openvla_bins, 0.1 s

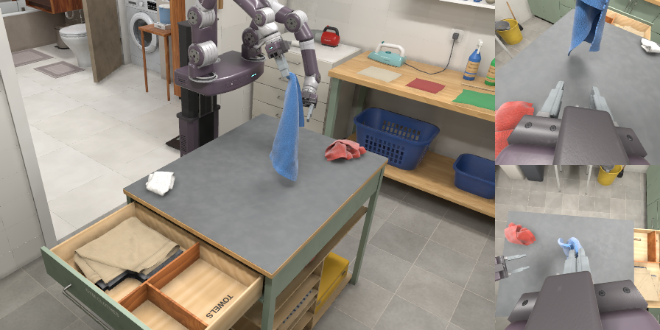R 148 -351 1694, 38 91 16, -41 33 -85, 5. L 250 -219 2037, -28 89 -37, -95 -20 25, 51. Base. Camera 1911, 4 -85 -52

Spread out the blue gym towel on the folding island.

128 128 128 128 128 128 17 128 128 128 128 128 128 138 128 128 128
